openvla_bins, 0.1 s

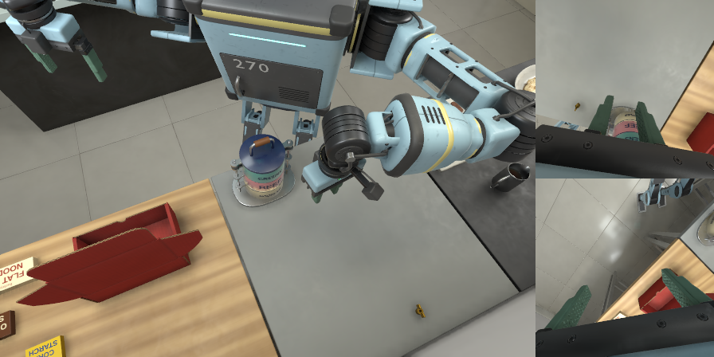R -410 -231 674, 1 48 88, 97 21 -12, 110. L 124 30 683, 0 47 88, -87 43 -23, 35. Base. Camera 817, -1 -48 -88

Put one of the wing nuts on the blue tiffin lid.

128 128 128 128 128 128 255 140 140 128 128 109 96 81 128 128 128
